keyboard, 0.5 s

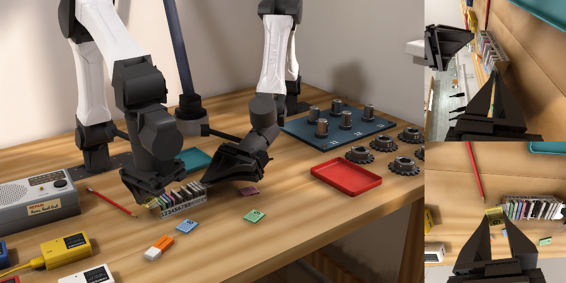R -148 496 787, 8 99 7, 65 -10 75, 27. L -28 516 874, -60 40 -70, 28 92 29, 6. Camera 1347, -1 44 90, 100 3 0

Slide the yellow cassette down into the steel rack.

R> f7 w1 z25 L> x4
